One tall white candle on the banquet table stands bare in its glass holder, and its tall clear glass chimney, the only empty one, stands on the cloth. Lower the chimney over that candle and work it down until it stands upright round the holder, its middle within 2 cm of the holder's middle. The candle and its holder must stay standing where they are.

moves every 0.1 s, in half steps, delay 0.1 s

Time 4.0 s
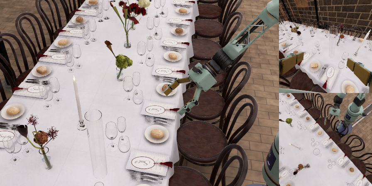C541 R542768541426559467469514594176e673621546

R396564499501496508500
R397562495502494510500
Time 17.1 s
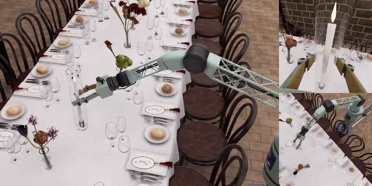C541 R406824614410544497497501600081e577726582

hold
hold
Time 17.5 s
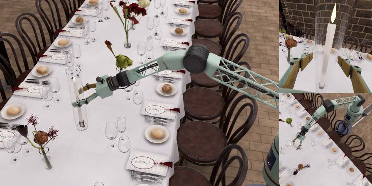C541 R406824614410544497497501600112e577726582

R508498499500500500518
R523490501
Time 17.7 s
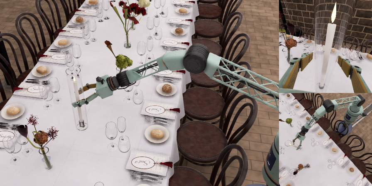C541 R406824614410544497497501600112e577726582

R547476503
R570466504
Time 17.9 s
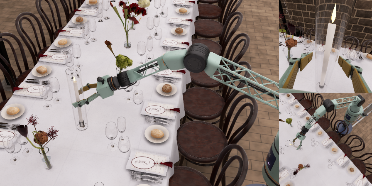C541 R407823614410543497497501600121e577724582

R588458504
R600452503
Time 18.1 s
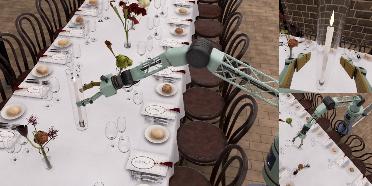C541 R414820615410543497497500600130e581716583

R602452502
R595454502
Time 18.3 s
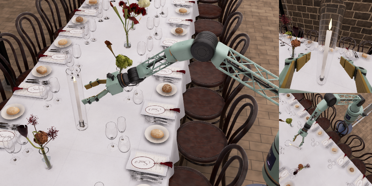C541 R424815615409542498498500600130e586705583

R575466500
R554476501
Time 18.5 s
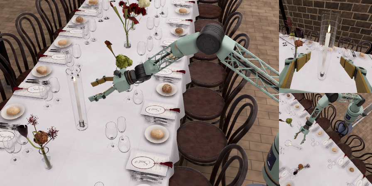C541 R434810615409542498498500600130e591695583

R531486500
hold
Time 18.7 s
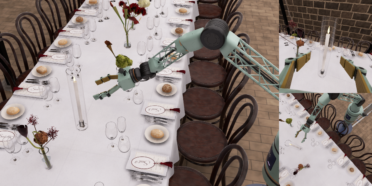C541 R440807616410543498498500600130e595690584

R501500498
hold
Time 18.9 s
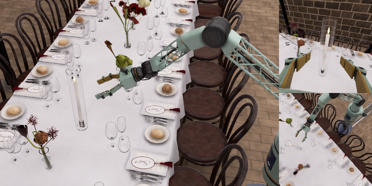C541 R442806616410543497497501600130e596688584

hold
hold
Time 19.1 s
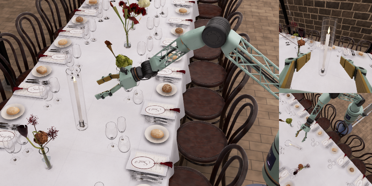C541 R442807616410544497497501600130e596688584

hold
hold
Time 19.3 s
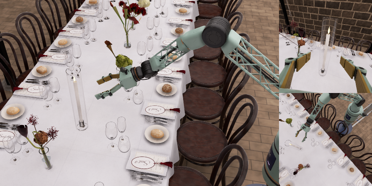C541 R442807616410544497497501600130e596688584

hold
hold
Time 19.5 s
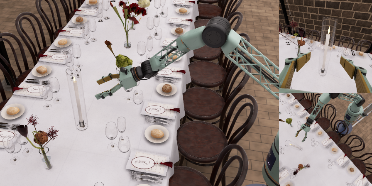C541 R442807616410544497497501600130e596688584

hold
hold
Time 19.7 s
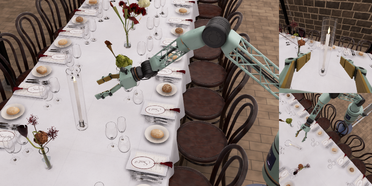C541 R442807616410544497497501600130e596688584

hold
hold
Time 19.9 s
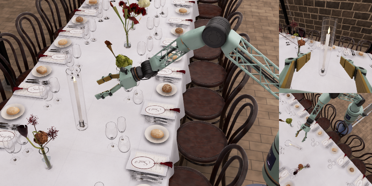C541 R442807615410544497497501600130e596688584

done
